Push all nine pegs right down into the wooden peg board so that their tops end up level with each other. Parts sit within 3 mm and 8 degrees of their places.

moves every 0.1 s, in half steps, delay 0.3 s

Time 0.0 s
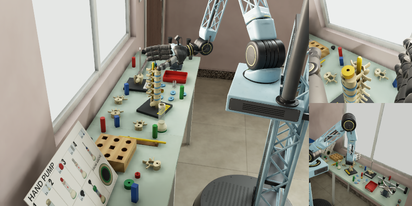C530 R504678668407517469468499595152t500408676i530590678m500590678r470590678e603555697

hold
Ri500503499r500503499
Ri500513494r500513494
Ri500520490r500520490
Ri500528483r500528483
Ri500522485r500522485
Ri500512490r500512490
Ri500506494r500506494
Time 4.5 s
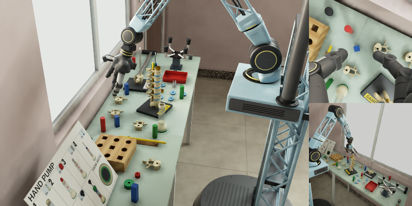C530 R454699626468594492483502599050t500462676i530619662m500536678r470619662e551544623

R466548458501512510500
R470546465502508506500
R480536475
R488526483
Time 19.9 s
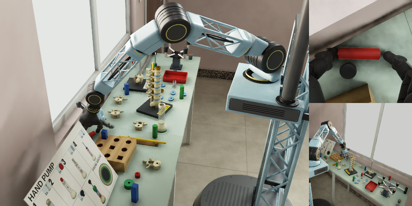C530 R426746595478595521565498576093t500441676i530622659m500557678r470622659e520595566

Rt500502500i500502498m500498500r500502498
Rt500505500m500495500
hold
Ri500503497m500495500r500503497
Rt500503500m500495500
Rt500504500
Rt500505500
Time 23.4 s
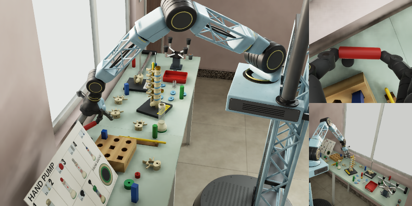C530 R428730597478595521565498576078t500447676i530606670m500548678r470613667e525584567

R587514569499514498500
R584524568501512497500i500498501r500497502
R582536567502512499500i500500499r500498501
R572546563500512500500
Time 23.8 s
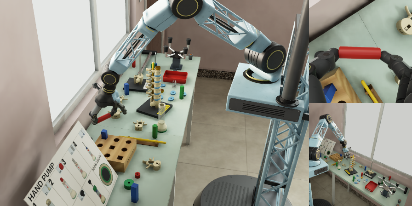C530 R445728611480595523572498570078t500447676i530607670m500548678r470608669e530574572

R554550546499508498500i500501499
R534548529501504497500
R516538512
R508528506
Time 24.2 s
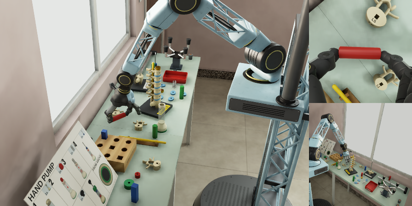C530 R461736625482595524577498563078t500447676i530606670m500548678r470606671e529571578

R503520503
R503518501
hold
R500504500
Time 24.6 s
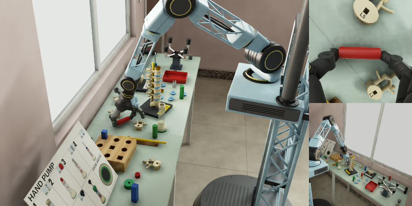C530 R465744627483595525578497563078t500447676i530606670m500548678r470606671e525576580

Rt500504500r500501499
hold
Rt500503500i500501500m500495500
Rt500501500i500501500m500498500
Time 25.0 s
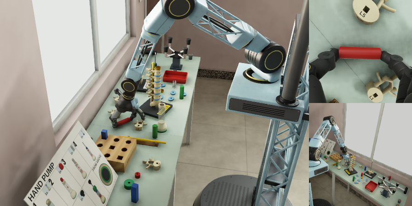C530 R465745627483595525578498563078t500447676i530606670m500548678r470606671e524577581

Rt500499500i500499500m500501500r500499501
Ri500499500
Rt500498500
Rm500501500
Rt500495500m500503500
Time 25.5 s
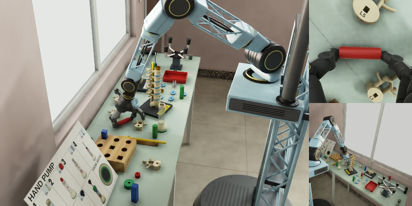C530 R465745627483595525578498563080t500447676i530606670m500550678r470606670e524577581

Rt500491500i500506496m500508500r500506496
Rt500488500i500511493m500509500r500513492
Rt500488500i500514491m500506500r500514491
Rt500490500i500512492r500512491
Rt500493500i500507494r500507494
hold
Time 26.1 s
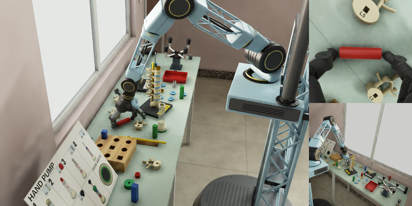C530 R465745627483595525578498563095t500440676i530614665m500558678r470615665e524577581

R500502500500500500500t500498500i500503498r500504496
Rt500499500
Rt500501500
R500500500t500502500
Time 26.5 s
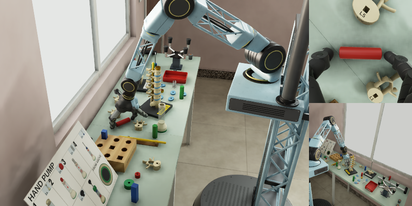C530 R465746627483595525578498563102t500433676i530623658m500559678r470622659e524577581

R503492501t500506500m500495500r500503498
R503480501t500510501i500497503m500489500r500499500
R500470500t500512500i500493506m500484499r500495504
R500466500t500501500i500502498m500504500r500503497
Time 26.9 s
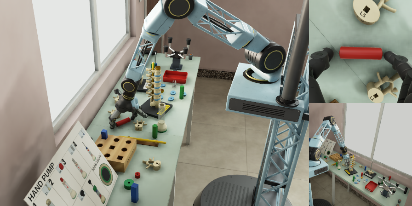C530 R465745627482595524578498563102t500434676i530624658m500559678r470621660e524577581

R498466501e517476501
R500466500t500496500e518476503
R500470500
R500474500
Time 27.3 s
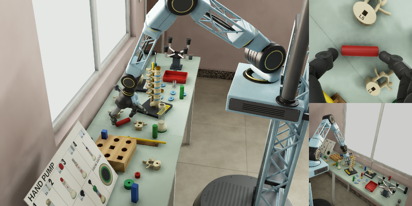C530 R465739627483595525578498563086t500442676i530621661m500551678r470621660e527573581

R500486500
hold
Ri500503497
hold
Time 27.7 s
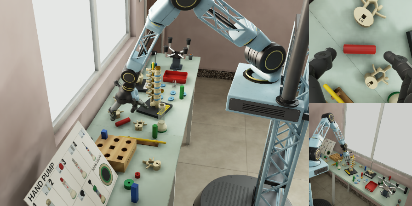C530 R465733627483595525578498563096t500439676i530622659m500558678r470624657e530568581

R500498500t500503500i500502498m500499500
R501494502497492497500t500506500m500495500
R499490504494482494500t500509500m500492500
R499486509491470490500t500510500i500503497m500489500
R498484507488462487500t500508500m500488500e502474587
R495482506487456485500t500507500m500488500e503478591
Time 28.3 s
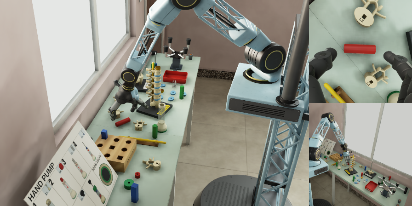C530 R465733627483596524577498564093t500441676i530622660m500557678r470624657e531567582

R495482504488454483500t500509500m500488500e503484589
R495484504490456482500t500510500m500488500
R494486500491458484500t500512500m500495500
R493490498493460483500t500506500m500495500
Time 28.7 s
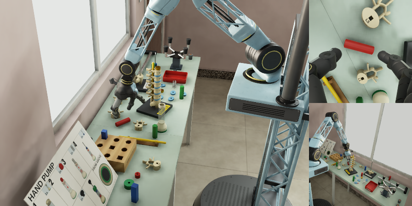C530 R465730628487598513557497582070t500450676i530621660m500544678r470624657e531563599

R491490499495460483500t500506500
R491492497497462482500t500502499m500496499
R490494495499462484500t500507498i500502498m500490497r500496503
R490496495499464484500t500503500i500504496m500499500r500501500
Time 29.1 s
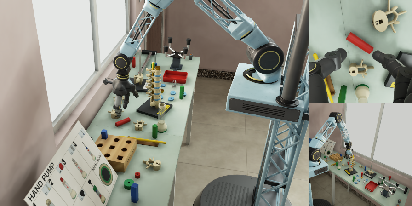C530 R464727628497600504528497596050t500461676i530621660m500535678r470624657e531562612

R489498493499466484500t500504499i500503497m500496499r500499501
R489502493502466485500t500500501i500505496m500505502r500502499
R491502492504466486500
R491504490504468486500
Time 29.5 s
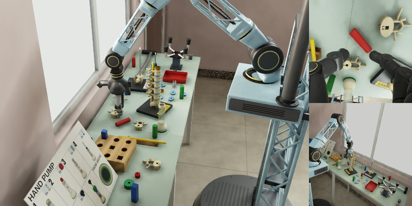C530 R462725627508600503500497600038t500466675i530620661m500527677r470623658e528565615

R491506492504468486500i500504496
R492508494506464486500i500503497
R493510492508462485500
R493512490510462484500
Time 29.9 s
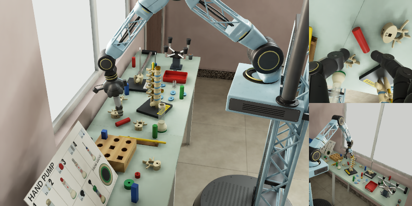C530 R460726626517598508475496597042t500466676i530622659m500532678r470625657e524570614

R495516491510462486500i500504496
R496518495507470489500
R497518497506480494500
hold
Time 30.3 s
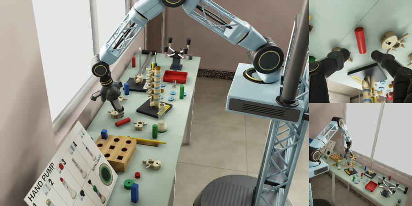C530 R458728624525595519449496586043t500466676i530622659m500532678r470625657e520576609

R500504500
R502500499500500500500
hold
hold
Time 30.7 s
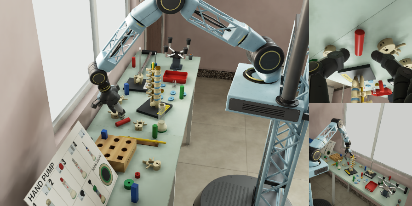C530 R458731624526593527436496576043t500466676i530622659m500532678r470625657e518580605

hold
R500516500
R500534500
R502544499e483528505
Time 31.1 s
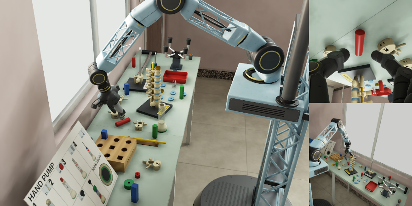C530 R458731623526593527436496576043t500466676i530622659m500532678r470625657e518580605

R500542500
R500540500
R500536500
R500526500
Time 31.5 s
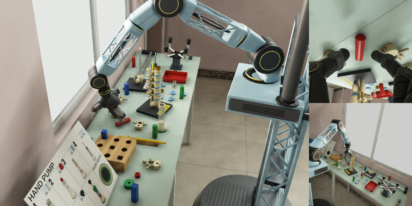C530 R458737623527593527436496576043t500466676i530622659m500532678r470625657e516584605

R501516502
R500506500
hold
R500504500
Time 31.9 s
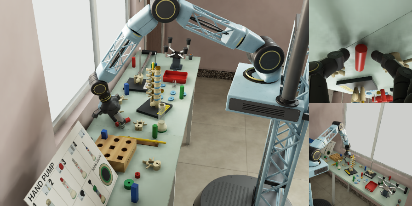C530 R458745623526593527436496576043t500466676i530622659m500532678r470625657e513590605

Rt500499500
Rt500502500i500502498m500497500
Rt500505500m500494500
Rt500509500
Rt500505500i500503497m500494500
Rt500505500m500494500
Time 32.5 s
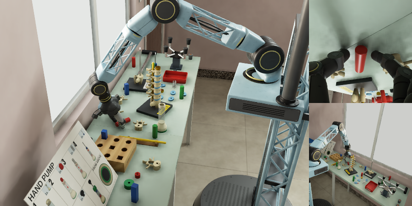C530 R458745623527593527436496576041t500466676i530622660m500531678r470625657e513590605

Rt500505500m500495500
hold
Rt500501499m500498499
Rt500504499i500503497m500493498r500499501
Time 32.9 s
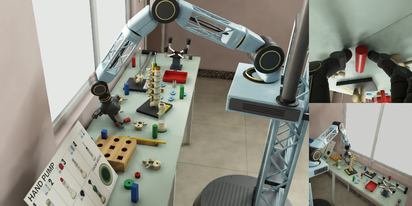C530 R458745623527593527436496576029t500471676i530621661m500524679r470625657e513590605

Rt500508498i500499501m500488496r500495504
Rt500511497i500495504m500484495r500491507
Rt500511497i500493505m500486495
Rt500509497i500492506m500488496r500492506
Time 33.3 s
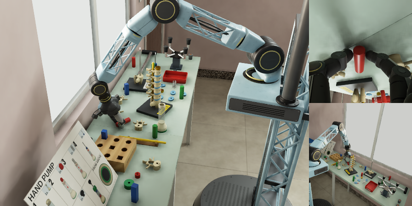C530 R458745623526593527436496576022t500473676i530620661m500519677r470624657e513590605

Rt500508498i500492506m500491497r500492506
Rt500506498i500492505m500493497r500492505
Rt500505499i500495503m500494498r500492505
Ri500499500m500495498r500492505
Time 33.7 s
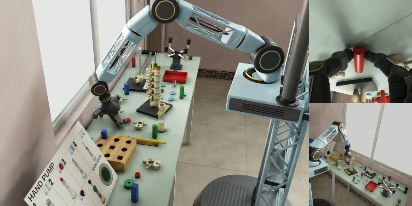C530 R458745623526593527436496576019t500475675i530612667m500517677r470614665e512590605

R501502502i500499500m500493498r500492504
R501494502t500510497i500498501m500487495r500495503
R501486502t500513496i500495503m500482493r500496502
R501480502t500511496i500494503m500485494r500495502
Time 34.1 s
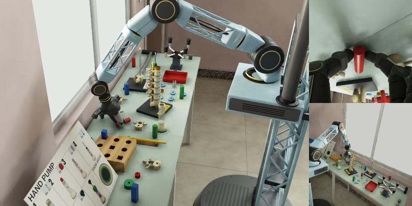C530 R458745623526593527436496576020t500474676i530607671m500518677r470605672e513590605

R500478500t500506498i500494503m500491497r500495502
R500476500t500504499m500494498
R500478500i500497501
R500478500r500501500
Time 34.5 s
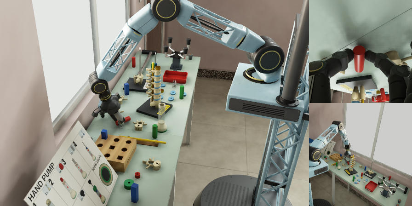C530 R458742623526593527436496576019t500476675i530601674m500518677r470598675e513588605

R500480500i500500499r500502499
Ri500502499r500503499
hold
R500500500i500502499m500494498r500502499
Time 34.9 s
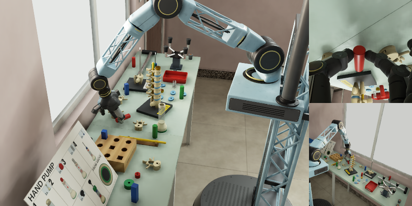C530 R458738623526593527436496576020t500475676i530597675m500518678r470597675e515585605

Ri500502499r500501499
hold
hold
R501488502499502503500
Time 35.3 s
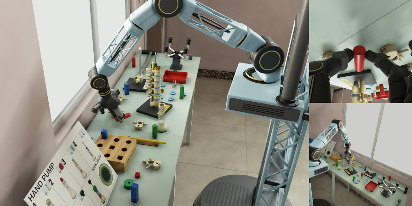C530 R458737623526593527436496576020t500475676i530599674m500518678r470599674e516584605

R503476501495506506500i500501500r500502499
R503468503489512512500
R503466503483516518500
R504466505482520524500m500493498
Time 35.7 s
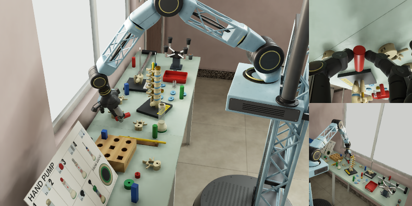C530 R458735623525593526436495577020t500475676i530601673m500518678r470600673e516583605

R503468503481522527500t500506498i500498501m500492497r500498501
R504472501481522527500t500507498i500496502m500490497r500496502
R503474503483522526500t500508498i500495502m500489496r500495503
R503474501485520526500t500509497i500495502m500487495r500495502
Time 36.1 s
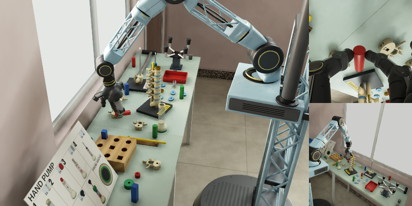C530 R458728624514598513447496585020t500475676i530602673m500518678r470602673e522573612

R502474499486520528500t500507498m500489496r500496502
R500478500487520527500t500506498i500498501m500491497
R500480500487520527500t500504499i500499500m500493498r500501500
R498482494489518526500i500501500m500494498
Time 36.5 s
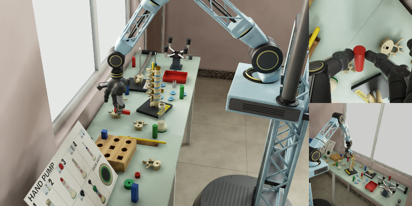C530 R458723623495600501461497592019t500476676i530596675m500518678r470596675e531562620

R498482492491518526500t500503499i500505498r500505498
R497484490491518526500i500507497m500495498r500506497
R495486491493518525500i500507496r500507496
R496490493494516523500i500506497r500506497
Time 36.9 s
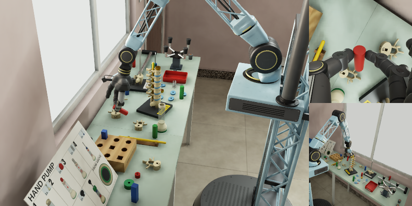C530 R457719623476597496476498597020t500475676i530596676m500518678r470597676e538555625

R495492489496514520500
R495496489496512520500r500502499
R495496489498512520500
R495500489498512520500t500504499m500494498
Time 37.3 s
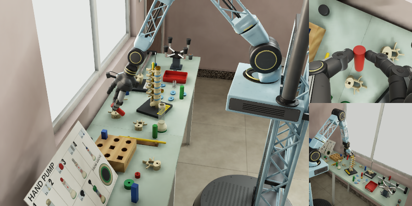C530 R456716621459591496488500599020t500475676i530604672m500518678r470604672e542552627

R494502487498512520500i500499500r500499500
R494504487498512520500e487510479
R494506487500514519500e483512472
R493508485500514521500i500499500m500493498e479518473
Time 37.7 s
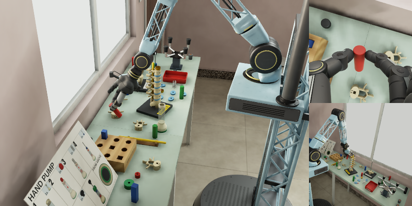C530 R454715618446584498497500600020t500475676i530605671m500518678r470605671e542552627

R494512487501514523500i500498501m500495498r500499501e473524475
R494514487501516525500m500493498e466532473
R495516485501518525500t500505498i500497502m500492497r500497502e461538468
R495520485504518526500t500506498i500495503m500491497r500495503
